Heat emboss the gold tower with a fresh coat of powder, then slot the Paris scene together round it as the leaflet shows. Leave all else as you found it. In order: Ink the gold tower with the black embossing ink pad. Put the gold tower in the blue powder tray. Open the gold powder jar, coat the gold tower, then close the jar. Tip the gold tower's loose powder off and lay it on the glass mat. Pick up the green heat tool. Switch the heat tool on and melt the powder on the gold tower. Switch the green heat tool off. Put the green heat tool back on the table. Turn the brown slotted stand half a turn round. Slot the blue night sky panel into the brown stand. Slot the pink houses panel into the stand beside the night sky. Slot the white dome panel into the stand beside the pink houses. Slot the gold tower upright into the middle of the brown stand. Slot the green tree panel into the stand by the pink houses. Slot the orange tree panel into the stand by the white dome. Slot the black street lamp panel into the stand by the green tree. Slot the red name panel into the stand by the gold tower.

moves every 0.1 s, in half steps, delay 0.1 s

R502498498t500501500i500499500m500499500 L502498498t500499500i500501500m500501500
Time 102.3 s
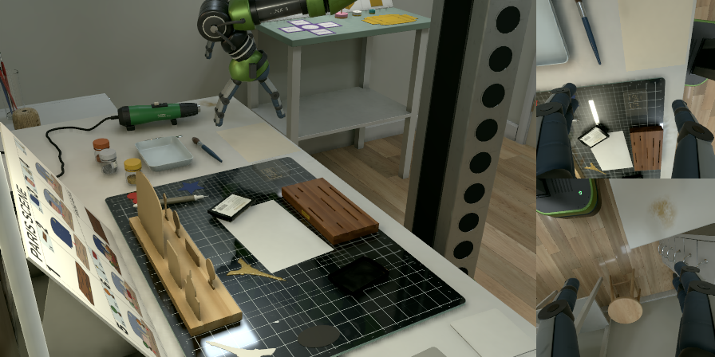C528 R473624693500600500403500474126t500425646i512574647m488574647e537544668 L492625562500600500597500526126t500575645i512426647m488426647e557540555

R496494496500504508500t500509500i500491500m500491500 L500498496496492504500t500491500i500509500m500509500
R486490490502512518500t500512500i500488500m500488500 L494498490492480510500t500488500i500512500m500512500
R480480482504522532500t500511500i500489500m500489500 L492496482486466516500t500489500i500511500m500511500
R478468474504532540500t500510499i500490499m500490499 L490492476482454520500t500489500i500511500m500511500
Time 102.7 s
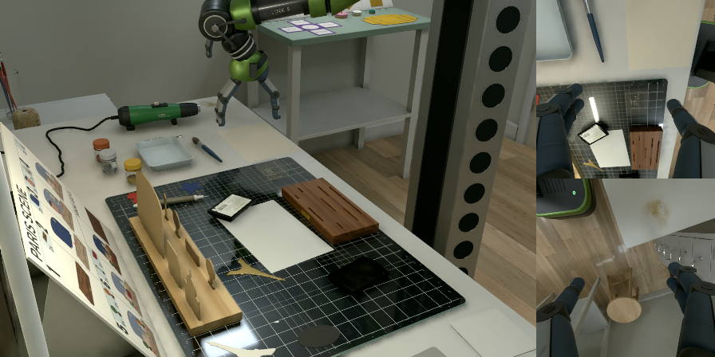C528 R471624692494600501403494478112t500435646i512564647m488564647e538545668 L491625561497600497594504533112t500566646i512436647m488436647e558541554

R486456466502540544500t500511500i500489500m500489500 L494486472482446522500t500489500i500511500m500511500
R496444460498546542500t500511500i500489500m500489500 L496480472482442524500t500489500i500511500m500511500
R506438454492550538500t500512500i500488500m500488500 L500478474486440524500t500499500i500500499m500500499
R512432452488552536500t500511500i500489500m500489500 L502476478488440522500t500491500i500507500m500507500
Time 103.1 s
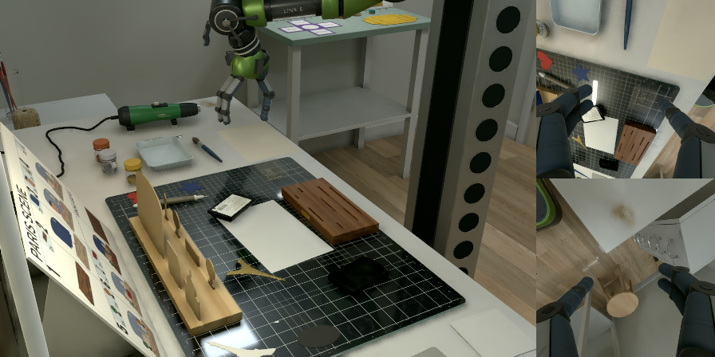C528 R468616687470595506405470501087t500447646i512551647m488551647e550548664 L489622557488598483578520559088t500553646i512448647m488448647e565544554

R520430448484554532500t500511500i500489500m500489500 L506476480492438520500t500497500i500504500m500504500
R529428446480554528500t500503500i500498500m500498500 L508474484494438518500
R537426442476554524500t500514498i500490499m500490499 L512474486496436516500t500493500i500507500m500507500
R543422440472552522500t500501500i500499500m500499500 L516474490500436514500t500483498i500514499m500514499
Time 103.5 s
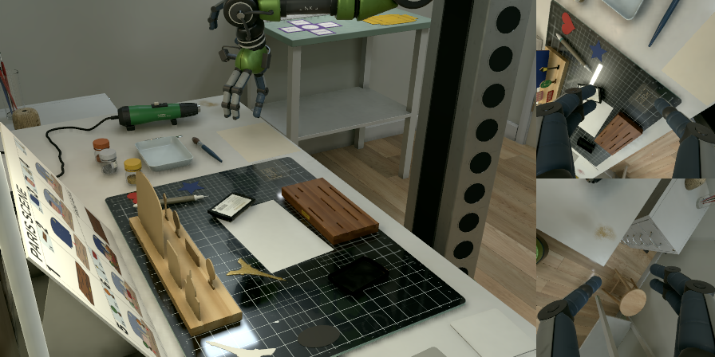C528 R471604678456589509417455534067t500458646i512542647m488542647e564551661 L490618553485595473549531582081t500549646i512452647m488452647e574547553

R545422442472548518500t500513498i500489499m500489499 L518474494502436514500t500501500i500499500m500499500
R542428450474540516500t500498500i500499500m500499500 L520474498506436512500t500506500i500495500m500495500
R532446464482528510500t500499500 L522474502508436510500
R518470482490514506500 L524476504512436508500
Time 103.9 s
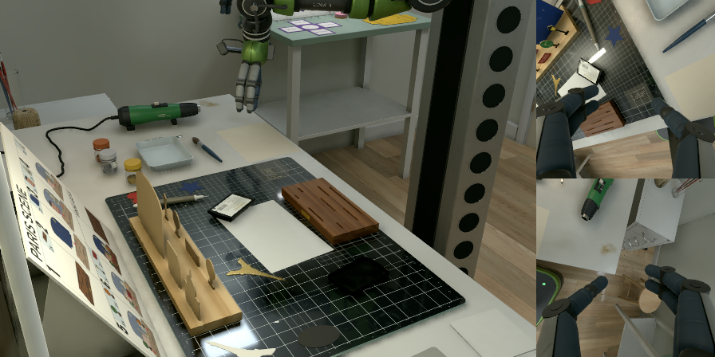C528 R478591668449585509436455562052t500465645i512535646m488535646e578550658 L493614552489594469511532594076t500547646i512454647m488454647e582549553

L522474510514436508500
R502498500 L522474514518436508500
R502500500 L522474518520436506500
L524472522524438504500
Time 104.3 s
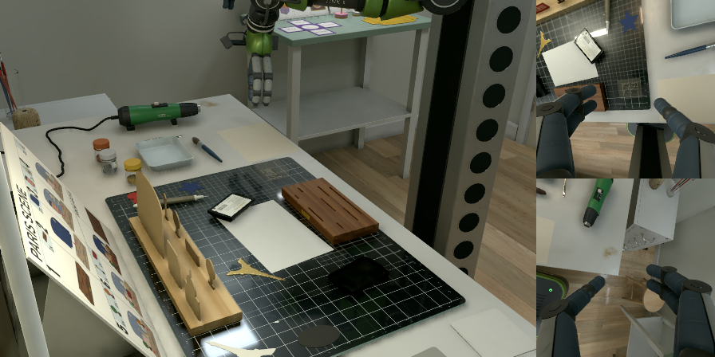C528 R480588667448585509439456566057t500463645i512536646m488536646e581550657 L496609554496597475473524593079t500549646i512452647m488452647e589550553

L524470526526440504500
L522466528528442504500
L520466528528446504500
L516466526526454504500
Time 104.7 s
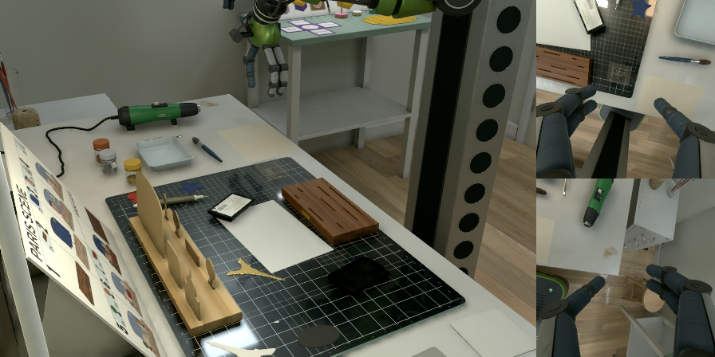C528 R480588667448585508439456566057t500463645i512536646m488536646e581550657 L500604559500599489441509580080t500549646i512452647m488452647e596551553

L512474520518468502500
L508486510510482502500
L504494504
hold
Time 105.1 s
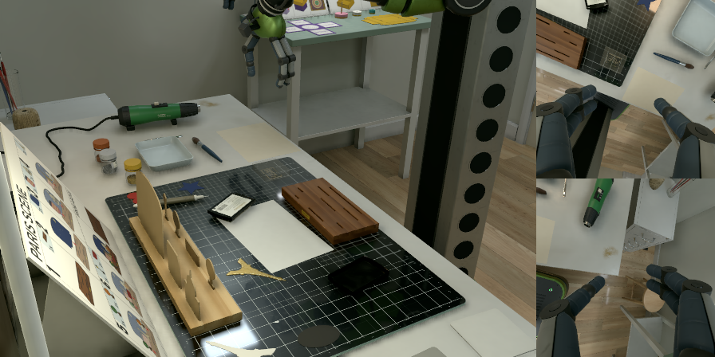C528 R480589667448585508439456566057t500463645i512536646m488536646e581550657 L502600562500600500427500568080t500549646i512452647m488452647e600551553

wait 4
R504498500 L504498498
hold
hold
hold
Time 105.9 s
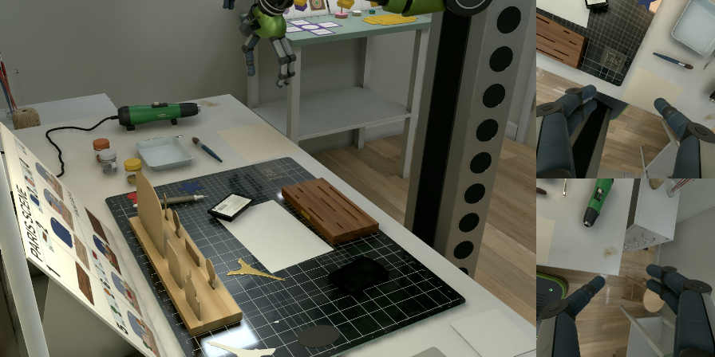C528 R480588667448585508439456566057t500463645i512536646m488536646e581550657 L502600562500600500427500568080t500549646i512452647m488452647e601551553

L502500500 B501501501
B508504506
L502500500 B520510516
B533518526
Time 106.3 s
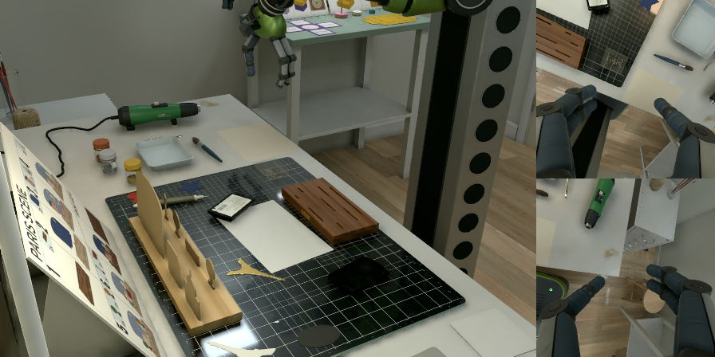C528 R478588665447585508438456565057t500463645i512536646m488536646e580550656 L501600560500600500426500567080t500549646i512452647m488452647e600551552

B543525534
B550529540
B552530542
B550529541
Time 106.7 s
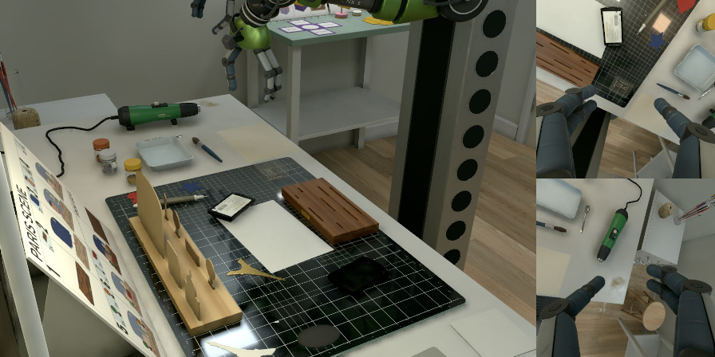C528 R458589636447585502432456558057t500463645i512536646m488536646e563550641 L492600534500600500419500559080t500549646i512452647m488452647e593551539

B545525537
B536520530
B524513520
B511506509
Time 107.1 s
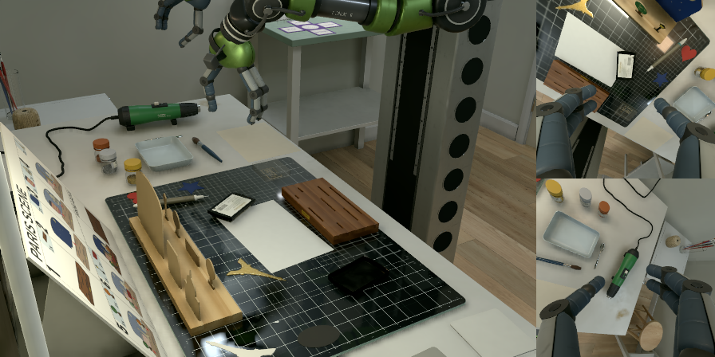C528 R442589606447585498426456551057t500463645i512536646m488536646e545550620 L486601508500600500414500551080t500549646i512452647m488452647e586551522

hold
hold
hold
hold
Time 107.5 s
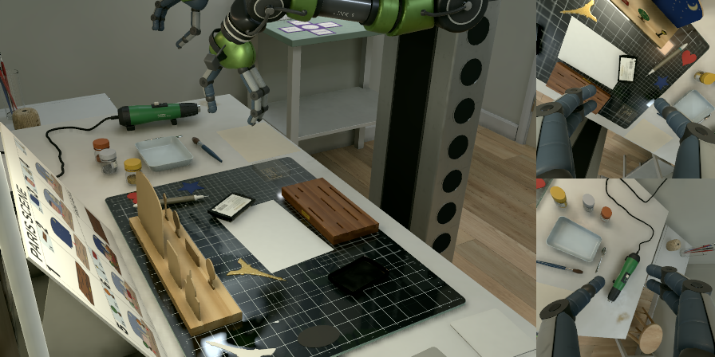C528 R442588605447585497426456551057t500463645i512536646m488536646e543550617 L486600508500600500414500550080t500549646i512452647m488452647e585551520

hold
hold
R502498498
hold
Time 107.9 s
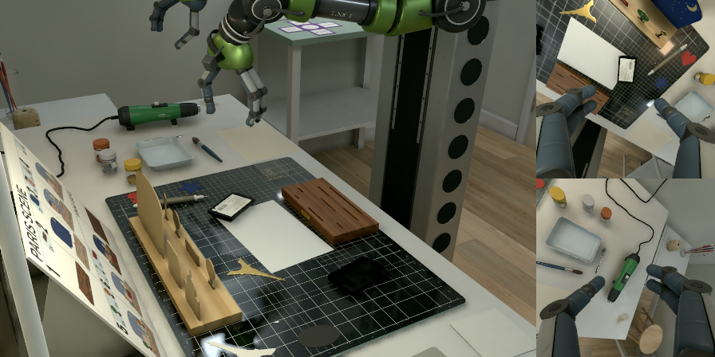C528 R441589604447585497426456551057t500463645i512536646m488536646e542550617 L485600507500600500414500550080t500549646i512452647m488452647e584551520

hold
hold
hold
hold
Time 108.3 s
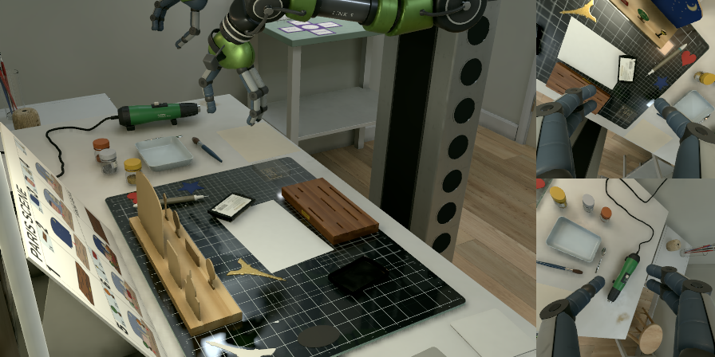C528 R441588605447585497426456551057t500463645i512536646m488536646e542550617 L486600507500600500414500550080t500549646i512452647m488452647e585551520

R502502498 L502502500
R502510500e500512500 L502512500e500512500
R504526502e500528500 L504526500e500528500
R504544502e500544500 L504544500e500544500
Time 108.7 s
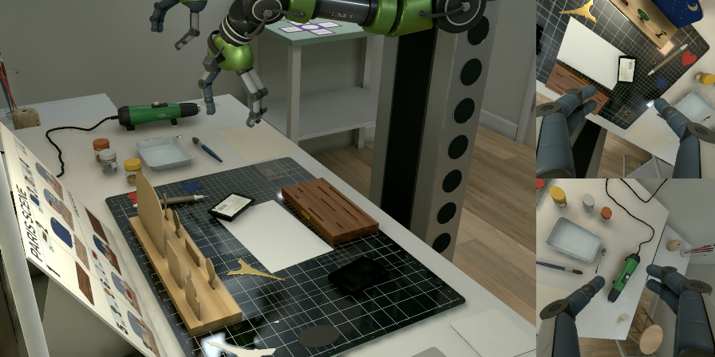C528 R441590604447585497426456551057t500463645i512536646m488536646e542550617 L486601507500600500414500550080t500549646i512452647m488452647e584551520

R502558500e502550500 L502556500e500552500
R502562500e502552500 L502562500e500552500
R502558500e500552500 L500558500e500552500
R502552500e500552500 L502552500e500552500
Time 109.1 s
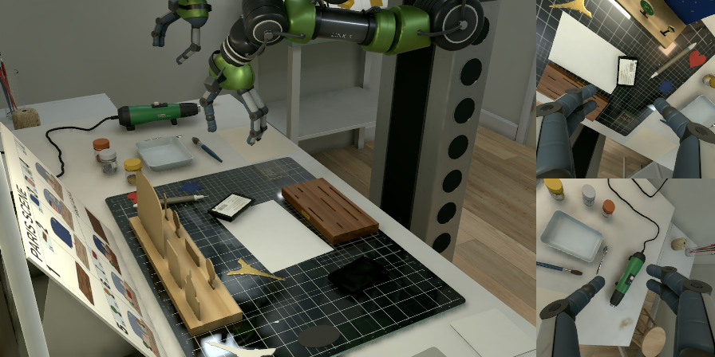C528 R441600604447585497426456551057t500462645i512536646m488536646e543558617 L486611507500600500414500550080t500549646i512452647m488452647e585559520

R502548500e500552500 L502548502e500552500
R502548500e500552500 L504550502e500552500
R502548500e500552500 L502550502e500552500
R502550500e500552500 L502550500e500552500
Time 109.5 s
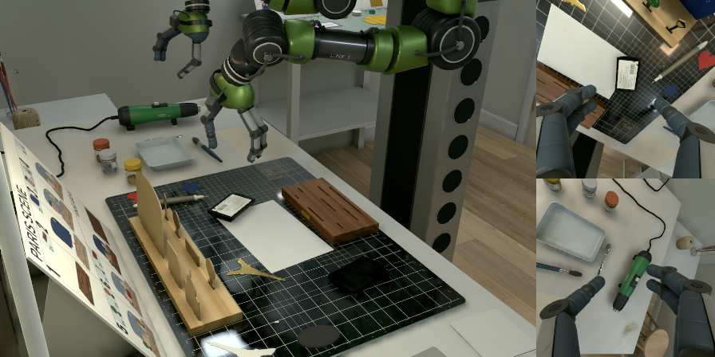C528 R441608604447585497426456551057t500462645i512536646m488536646e543567617 L486620507500600500414500550080t500549646i512452647m488452647e585568520

R502550500e500552500 L502550500e498552500
R502544500e498552500 L502542500e498552500
R502530502e496544500 L502530500e498544500
hold
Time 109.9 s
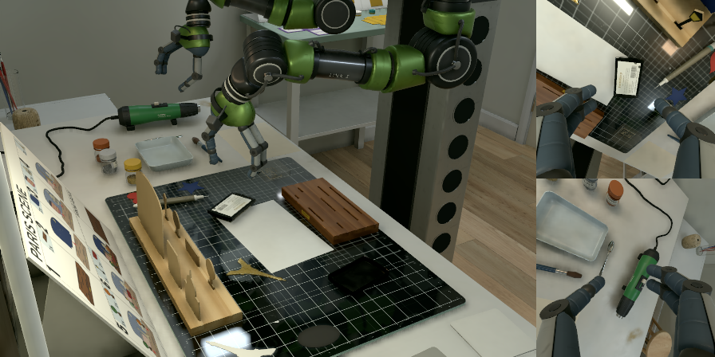C528 R441617604447585497426456551057t500462645i512536646m488536646e543576617 L486629507500600500414500550080t500549646i512452647m488452647e585577520

hold
hold
R502500500
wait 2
L498528498
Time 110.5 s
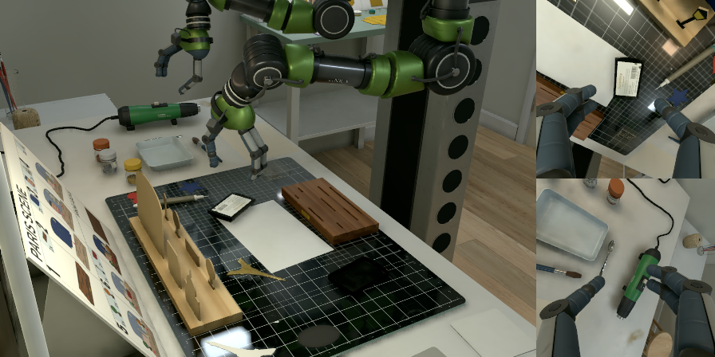C528 R441618604447585497426456551057t500462645i512536646m488536646e542580617 L486630507500600500414500550080t500549646i512452647m488452647e585580520

L494558498t500497500i500504500m500504500
L492586496t500496500i500505500m500505500
L492594496t500496500i500505500m500505500
L496584498t500496500i500505500m500505500
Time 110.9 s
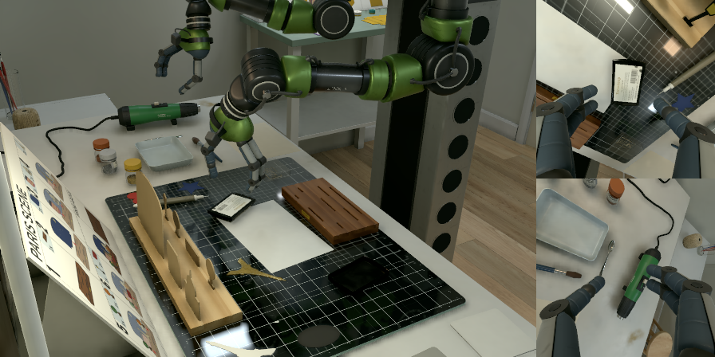C528 R441618604447585497426456551057t500462645i512536646m488536646e542580617 L485638507500600500414500550075t500547646i512455647m488455647e584580519

L500564500t500495500i500505500m500505500
L502538500i500505500m500505500
L502520500t500495500i500505500m500505500
Lt500495500i500505500m500505500
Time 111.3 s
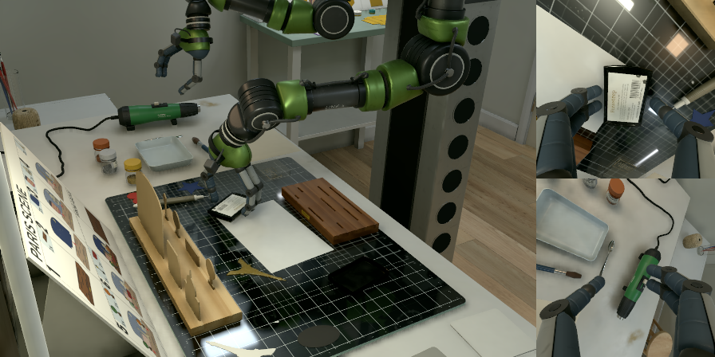C528 R441618604447585497426456551057t500462645i512536646m488536646e542580617 L484650506500600500414500550065t500542646i512460647m488460647e582580519

Lt500495500i500505500m500505500
Lt500499500i500505500m500505500
Lt500496500i500502500m500502500
L502498500t500489498i500507499m500507499
L502494500t500482496i500511498m500511498
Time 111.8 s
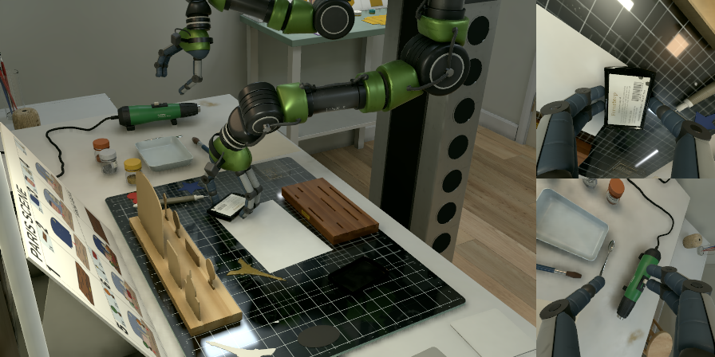C528 R441618604447585497426456551057t500462645i512536646m488536646e542580617 L484651506500600500414500550058t500539646i512464647m488464647e582580519

L502482500t500482496i500512498m500512498
L502470500t500482496i500514497m500514497
L502462502i500515497m500515497
L502460502
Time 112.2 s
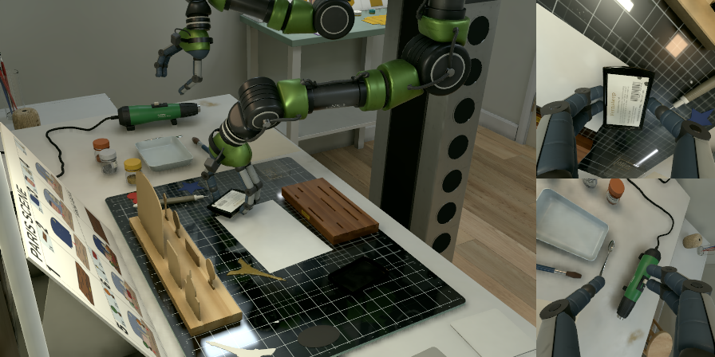C528 R441618604447585497426456551057t500462645i512536646m488536646e542580617 L484648506500600500414500550055t500536645i512464647m488464647e582580519

L500470502
hold
hold
hold
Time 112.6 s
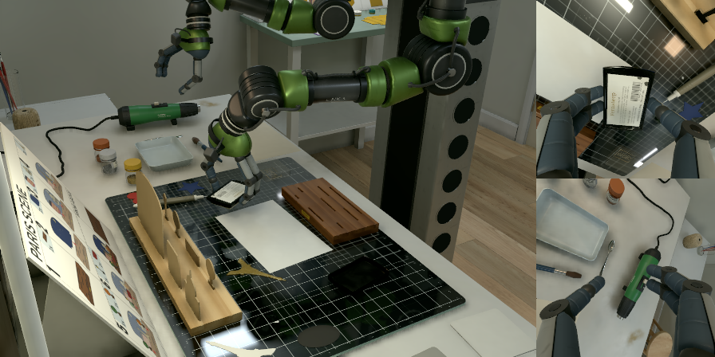C528 R441618604447585497426456551057t500462645i512536646m488536646e542580617 L484643507500600500414500550055t500536645i512464647m488464647e583580519

L506498470500496500500
L511496440500488500500
L517494404500480500500
L519494384500474500500
L521494370500472500500
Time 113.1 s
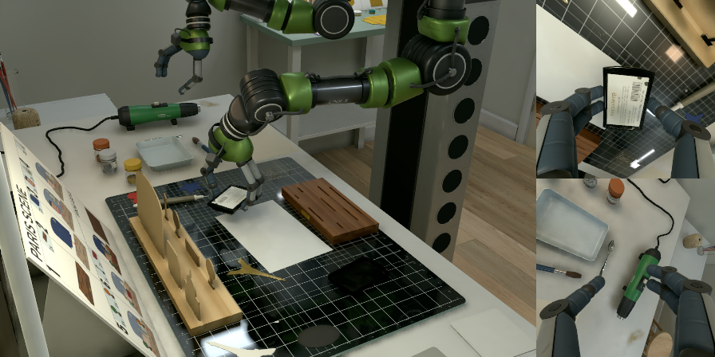C528 R441618605447585497426456551057t500462645i512536646m488536646e542580617 L485643498500600500411500545055t500536645i512464647m488464647e582580519

L521494366500472498500
L519500368498472498500
L519508374498474500500
L517524390498480500500
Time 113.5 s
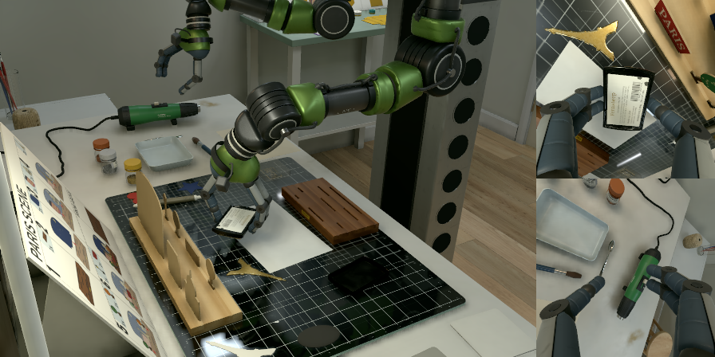C528 R441618604447585497426456551057t500462645i512536646m488536646e542580617 L489643476500600501405500530055t500536645i512464647m488464647e578580516

L515536412498486500500
L511538444498492500500
L506534470
L504524490
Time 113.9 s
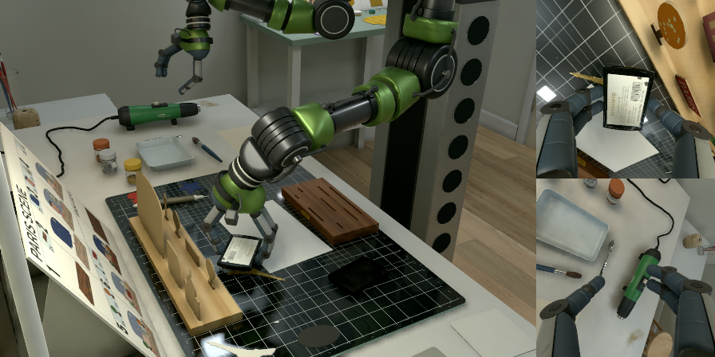C528 R441618604447585497426456551057t500462645i512536646m488536646e542580617 L491648459500600501402500520055t500536645i512464647m488464647e573579511

L500514498
L500506502
hold
hold
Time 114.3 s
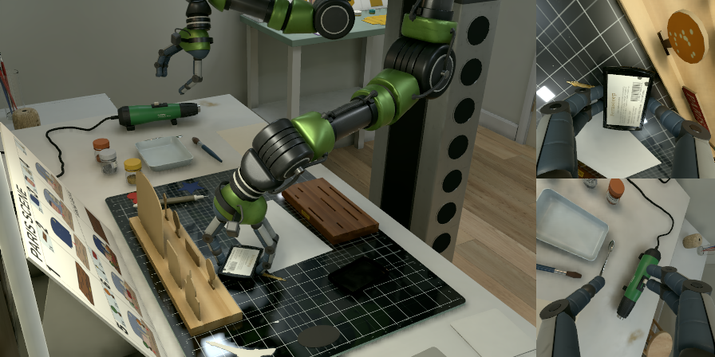C528 R441618604447585497426456551057t500462645i512536646m488536646e542580617 L491651458500600500402500520055t500536645i512464646m488464646e572579510

hold
L502500500502500504500
L504498500502500510500
L506494500504500516500
L508492500504500520500
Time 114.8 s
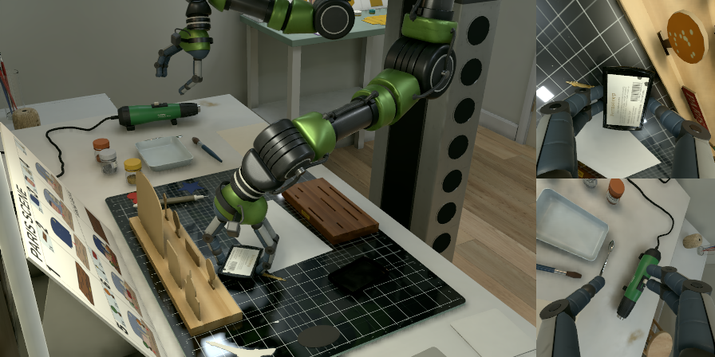C528 R441618604447585497426456551057t500462645i512536646m488536646e542580617 L491651458498600501402498520055t500536645i512464646m488464646e573579510

L508488500504500520500
L506484500504502520500
L506482500502512516500
L506482500500524512500
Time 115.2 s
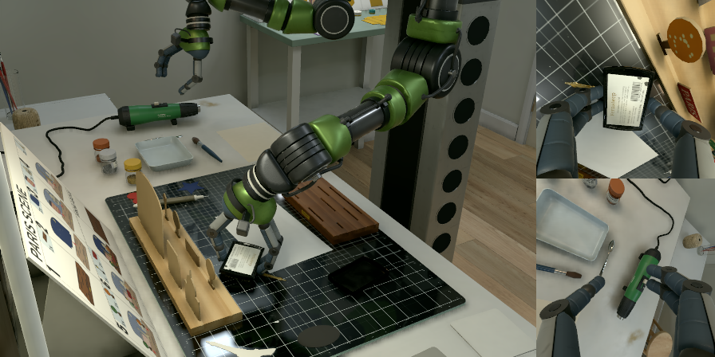C528 R441618604447585497426456551057t500462645i512536646m488536646e542580617 L492649458487599503403487520055t500536645i512464646m488464646e576580513

L506486498498540508500
L504492498496554506500
L506496498496566506500
L506498498496570506500
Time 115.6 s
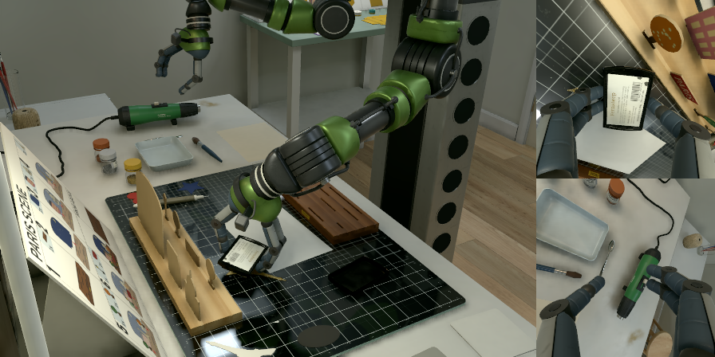C528 R441618604447585497426456551057t500462645i512536646m488536646e542580617 L493647457482598505410481539055t500536645i512464646m488464646e575580511

L506498496496572508500
L506498496496572508500
L506498498496572508500
L506498498496572506500
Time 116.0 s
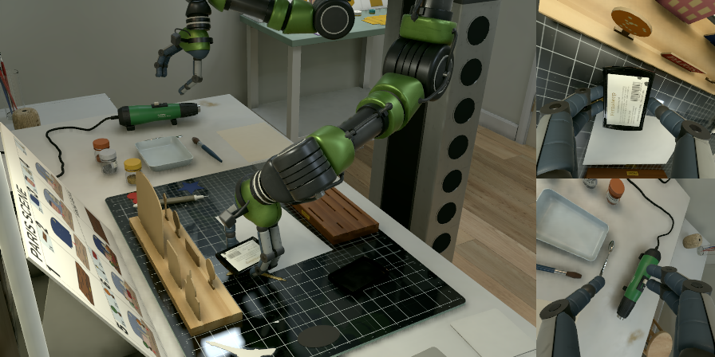C528 R441618604447585497426456551057t500462645i512536646m488536646e542580617 L493647457481598510435479573055t500536645i512464646m488464646e570578503

L506498498494572506500
L506498498492572508500
L506498498486570510500
L508498500482568512500
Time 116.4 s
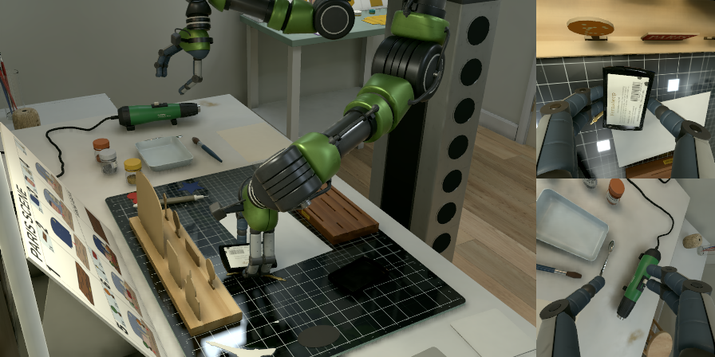C528 R441618604447585497426456551057t500462645i512536646m488536646e542580617 L494647456482597515473481594055t500536645i512464646m488464646e563575496

L508496500474564514500
L508498502470562516500
L508498502466560518500
L508498502466562518500
